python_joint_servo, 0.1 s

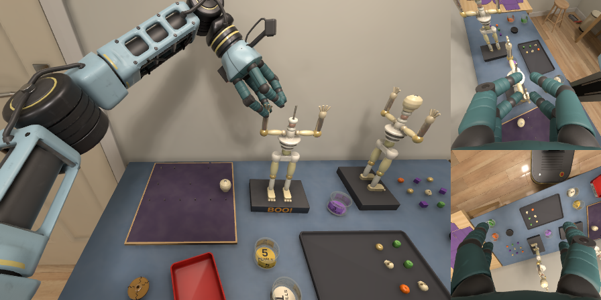R joints 163 45 -126 86 -45 115 124, 381 -281 377, 0 0 -100, 0 100 0, 112, tips 19 -66 131, 19 66 131, -19 66 131, -19 -66 131. L joints 107 29 -82 55 -44 92 -142, 550 78 287, -13 -70 -70, -99 5 13, 10, tips 19 13 131, 19 -13 131, -19 -13 131, -19 13 131. Torso joints 527. Base. Head 20 37. Camera 135 29 481, 75 27 -61, 34 -94 0
right.servo_j([2.848, 0.789, -2.206, 1.493, -0.780, 2.011, 2.170])
right.gripper.move(0.112)
right.move_thumb(0.019, -0.066, 0.131)
right.move_index(0.019, 0.066, 0.131)
right.move_middle(-0.019, 0.066, 0.131)
right.move_ring(-0.019, -0.066, 0.131)
left.servo_j([1.862, 0.499, -1.437, 0.963, -0.764, 1.614, -2.479])
left.gripper.move(0.010)
left.move_thumb(0.019, 0.013, 0.131)
left.move_index(0.019, -0.013, 0.131)
left.move_middle(-0.019, -0.013, 0.131)
left.move_ring(-0.019, 0.013, 0.131)
torso.move(0.527)
base.move(0.000, 0.000, 0.000)
head.move(0.346, 0.650)

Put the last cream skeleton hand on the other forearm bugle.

left.servo_j([1.863, 0.585, -1.425, 1.122, -0.810, 1.507, -2.497])
left.gripper.move(0.022)
left.move_thumb(0.019, 0.019, 0.131)
left.move_index(0.019, -0.019, 0.132)
left.move_middle(-0.019, -0.019, 0.131)
left.move_ring(-0.019, 0.018, 0.130)
